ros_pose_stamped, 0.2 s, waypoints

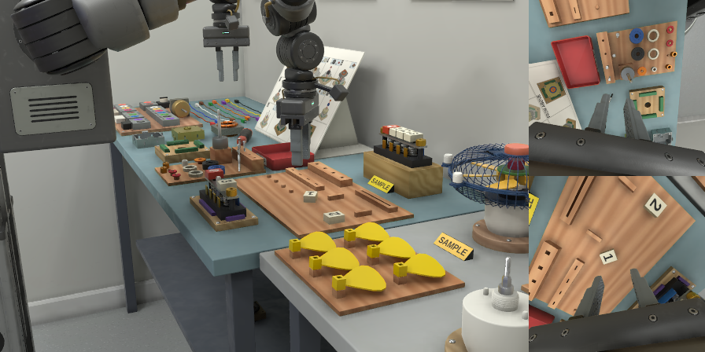R 496 -29 954, -1 0 -100, -60 -80 0, 42. L 450 350 1073, 0 0 -100, -95 31 0, 24. Base. Camera 69 -1175 1274, 28 92 -28, 95 -30 -3
right_pose: {position: {x: 0.4956, y: -0.0292, z: 0.9543}, orientation: {x: 0.948, y: -0.317, z: -0.003, w: 0.001}}
right_gripper: {position: 0.0425}
left_pose: {position: {x: 0.4502, y: 0.3504, z: 1.0732}, orientation: {x: 0.588, y: -0.809, z: -0.002, w: 0.000}}
left_gripper: {position: 0.0237}
base: {forward: 0.0000, left: 0.0000, turn_left: 0.000}

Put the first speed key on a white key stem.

right_pose: {position: {x: 0.5146, y: -0.0263, z: 0.9251}, orientation: {x: 0.964, y: -0.267, z: 0.001, w: -0.001}}
left_pose: {position: {x: 0.4504, y: 0.3501, z: 1.0735}, orientation: {x: 0.588, y: -0.809, z: -0.002, w: 0.000}}
